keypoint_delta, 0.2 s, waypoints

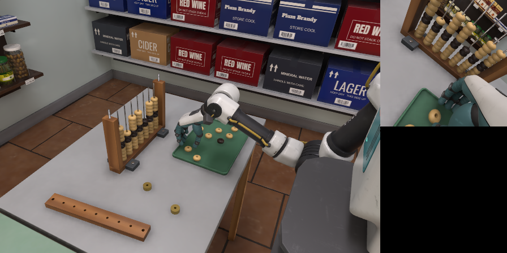R 22 612 793, 0 100 -1, -93 0 37, 32, tips 15 24 125, 21 70 126, 4 70 126, -12 70 122, -28 72 109. Base. Camera 650, 3 57 82, 100 -4 0

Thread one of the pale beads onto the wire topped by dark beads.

R501515499502501501494500504t500499500m500500500r500500500l500500500 B500500500
